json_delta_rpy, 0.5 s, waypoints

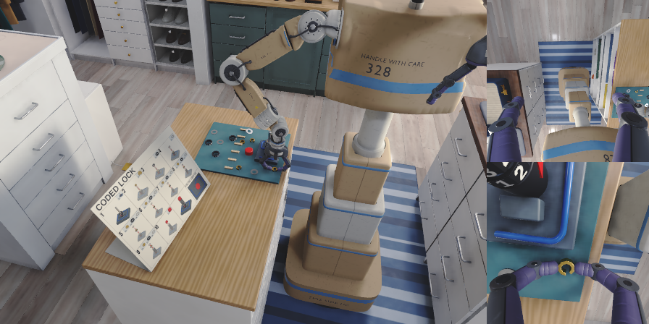R 107 -356 8, 0 0 -100, -5 100 0, 19, tips 0 -20 130, 0 16 131. L 396 82 616, 1 0 -100, 0 -100 0, 126, tips 0 75 146, 0 -74 147. Base. Camera 1119 -258 1062, -69 -16 -70, -22 98 -1

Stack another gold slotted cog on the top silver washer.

{"right": {"position": {"x": -7.9, "y": -3.8, "z": 34.9}, "rotation": {"roll": 0.0, "pitch": 0.1, "yaw": 2.5}, "grip": 0.12, "thumb": {"thumb_x": 0.0, "thumb_y": 1.8, "thumb_z": 0.0}, "index": {"index_x": 0.0, "index_y": -1.6, "index_z": 0.2}}, "left": {"position": {"x": -0.1, "y": -0.1, "z": 0.1}}}
